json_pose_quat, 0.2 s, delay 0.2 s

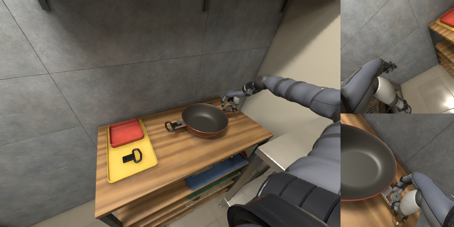R 494 -614 95, -1 0 -100, 96 27 -1, 23, tips 15 29 124, 24 67 125, 7 67 125, -10 43 56, -22 41 51. L 351 447 257, 0 0 -100, -100 0 0, 96, tips 15 12 123, 21 -106 124, 4 -106 125, -13 -107 122, -28 -104 102. Base. Head -27 39. Camera 126 -39 528, 69 -35 -63, -45 -89 0
{"right": {"position": [0.494, -0.614, 0.095], "rotation": [0.004, -0.604, -0.797, 0.004], "gripper": 0.023, "thumb": [0.015, 0.029, 0.124], "index": [0.024, 0.067, 0.125], "middle": [0.007, 0.067, 0.125], "ring": [-0.010, 0.043, 0.056], "little": [-0.022, 0.041, 0.051]}, "left": {"position": [0.351, 0.447, 0.257], "rotation": [0.001, 0.707, -0.707, 0.000], "gripper": 0.096, "thumb": [0.015, 0.012, 0.123], "index": [0.021, -0.106, 0.124], "middle": [0.004, -0.106, 0.125], "ring": [-0.013, -0.107, 0.122], "little": [-0.028, -0.104, 0.102]}, "base": [0.000, 0.000, 0.000], "head": [-0.470, 0.681]}

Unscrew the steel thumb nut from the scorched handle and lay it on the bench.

{"right": {"position": [0.496, -0.613, 0.095], "rotation": [0.002, -0.811, -0.585, 0.000], "gripper": 0.031, "thumb": [0.015, 0.023, 0.124], "index": [0.024, 0.069, 0.125], "middle": [0.007, 0.071, 0.125], "ring": [-0.010, 0.041, 0.062], "little": [-0.021, 0.039, 0.057]}}
